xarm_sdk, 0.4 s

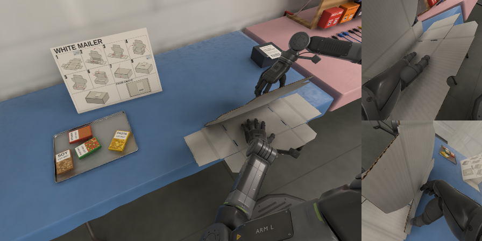R 496 -71 831, -18 0 -98, 0 100 0, 85, tips 15 -3 124, 25 96 125, 4 97 125, -12 97 122, -27 95 107. L 354 82 726, 8 -19 -98, -81 56 -17, 50, tips 69 -87 86, 35 -146 93, 6 -159 95, -25 -151 89, -49 -124 82. Base. Camera 68 515 1454, 59 -22 -77, -41 -91 -6
right.set_servo_cartesian([496.0, -70.5, 831.2, -179.9, -10.4, 179.7])
right.set_gripper_position(752)
right.move_thumb(15.2, -3.4, 124.2)
right.move_index(25.0, 96.2, 125.2)
right.move_middle(4.1, 96.8, 125.2)
right.move_ring(-12.5, 97.5, 121.6)
right.move_little(-27.5, 94.5, 107.2)
left.set_servo_cartesian([354.1, 82.4, 725.9, -170.0, -6.1, -125.9])
left.set_gripper_position(445)
left.move_thumb(69.1, -87.2, 85.9)
left.move_index(34.7, -146.0, 92.8)
left.move_middle(6.3, -158.9, 94.7)
left.move_ring(-24.7, -150.7, 88.9)
left.move_little(-49.0, -123.6, 81.6)
base.move(0.0, 0.0, 0.0)

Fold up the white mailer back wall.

right.set_servo_cartesian([525.2, -71.4, 817.9, -188.3, -14.9, 182.2])
right.set_gripper_position(753)
right.move_thumb(15.3, -2.8, 124.3)
right.move_index(24.6, 96.6, 126.1)
right.move_middle(4.1, 96.9, 125.2)
right.move_ring(-12.5, 97.7, 121.7)
right.move_little(-28.2, 97.2, 105.5)
left.set_servo_cartesian([353.6, 84.9, 720.4, -172.0, -6.3, -125.4])
left.set_gripper_position(407)
left.move_thumb(66.2, -87.6, 87.5)
left.move_index(34.8, -145.9, 92.9)
left.move_middle(5.8, -152.9, 103.2)
left.move_ring(-25.2, -152.2, 84.9)
left.move_little(-49.0, -122.7, 83.5)
base.move(0.1, 0.0, 0.0)
